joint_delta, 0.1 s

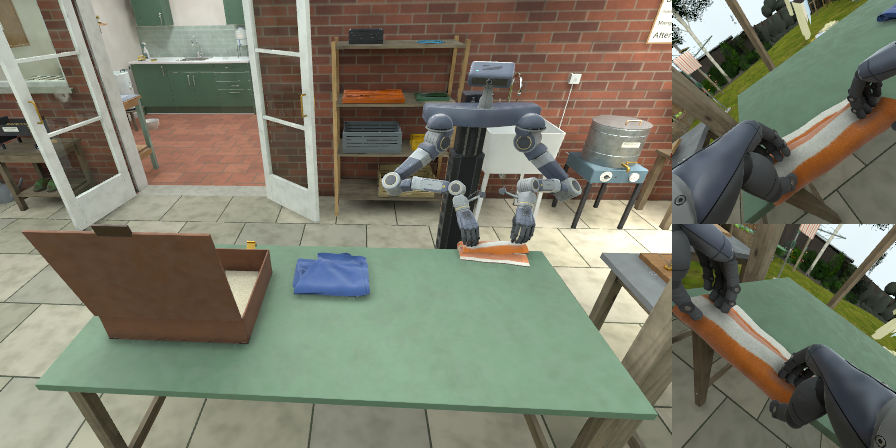R joints 57 52 -103 115 19 -65 60, 451 -91 836, 7 15 -99, 98 15 9, 34, tips 15 23 124, 21 72 126, 4 72 126, -13 72 122, -28 73 109. L joints 52 47 -94 114 19 -69 53, 470 76 864, 11 -16 -98, -98 16 -14, 26, tips 15 -27 124, 21 -67 125, 4 -67 125, -13 -68 122, -28 -70 110. Torso joints 548. Base. Camera 1811 -605 1744, -85 -5 -52, -5 100 -2

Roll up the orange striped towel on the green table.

R499500500497503501499501t500500500i500500500m500499500r500500500l500499500 L513489483508499489499503t500502500i500498500m500498500r500499500l500498500 B500500500
